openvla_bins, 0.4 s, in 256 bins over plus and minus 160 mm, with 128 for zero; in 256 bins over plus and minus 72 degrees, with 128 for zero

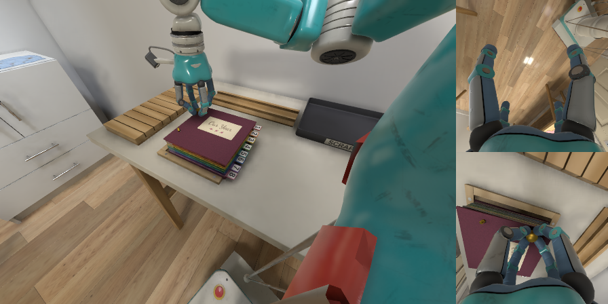R -75 -109 390, 0 69 72, 83 -40 39, 13, tips 0 -12 123, 12 0 123, 0 15 122, -15 0 122. L -519 91 -225, 0 70 71, 71 -50 50, 126, tips 0 73 123, 73 0 123, 0 -73 123, -73 0 123. Base. Head -45 46. Camera 248, 0 -70 -72

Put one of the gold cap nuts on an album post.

130 127 126 128 91 90 44 128 123 129 134 127 129 129 136 130 120 127 130 128 128 128 128 128 128 255 128 128 128 128 128 128 128 128 128 128 128 128 128 128 128 128 128
